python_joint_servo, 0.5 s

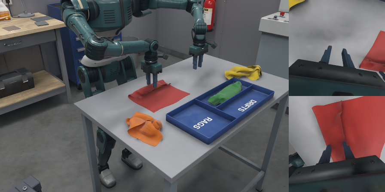R joints 73 14 -99 102 -111 81 0, 363 11 38, 2 1 -100, 100 0 2, 37. L joints 78 59 -94 104 -100 78 47, 443 285 82, 1 0 -100, 1 -100 0, 34. Torso joints 468. Base. Camera 1268 -837 665, -65 57 -49, 67 75 -2
right.servo_j([1.270, 0.249, -1.725, 1.775, -1.930, 1.405, 0.005])
right.gripper.move(0.037)
left.servo_j([1.369, 1.026, -1.640, 1.812, -1.739, 1.353, 0.815])
left.gripper.move(0.034)
torso.move(0.468)
base.move(0.000, 0.000, 0.000)

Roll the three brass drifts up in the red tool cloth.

right.servo_j([1.260, 0.253, -1.732, 1.778, -1.951, 1.393, 0.017])
